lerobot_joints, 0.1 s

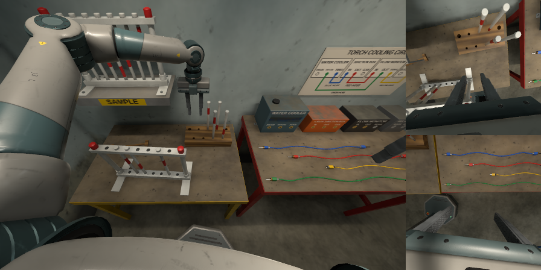R joints 6 101 4 117 105 -94 27, 411 -538 481, 0 0 -100, 0 -100 0, 128. L joints 106 26 -109 92 -75 78 -112, 637 125 392, -3 0 -100, 11 -99 0, 42. Torso joints 825. Base. Camera 132 10 826, 64 10 -76, 15 -99 0
{"right_j1.pos": 6.2, "right_j2.pos": 101.4, "right_j3.pos": 4.0, "right_j4.pos": 116.6, "right_j5.pos": 104.6, "right_j6.pos": -93.9, "right_j7.pos": 26.9, "right_grip.pos": 100, "left_j1.pos": 105.7, "left_j2.pos": 26.5, "left_j3.pos": -109.4, "left_j4.pos": 92.1, "left_j5.pos": -74.7, "left_j6.pos": 78.2, "left_j7.pos": -112.3, "left_grip.pos": 33, "t1.pos": 825.0, "forward.pos": 0.0, "left.pos": 0.0, "turn_left.pos": 0.0}

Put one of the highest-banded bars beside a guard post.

{"right_j1.pos": 6.2, "right_j2.pos": 101.3, "right_j3.pos": 4.0, "right_j4.pos": 116.6, "right_j5.pos": 104.7, "right_j6.pos": -93.9, "right_j7.pos": 26.8, "right_grip.pos": 100, "left_j1.pos": 102.8, "left_j2.pos": 17.3, "left_j3.pos": -107.7, "left_j4.pos": 75.8, "left_j5.pos": -73.7, "left_j6.pos": 80.2, "left_j7.pos": -118.6, "left_grip.pos": 33, "t1.pos": 825.0, "forward.pos": -0.1, "left.pos": 0.1, "turn_left.pos": 0.0}
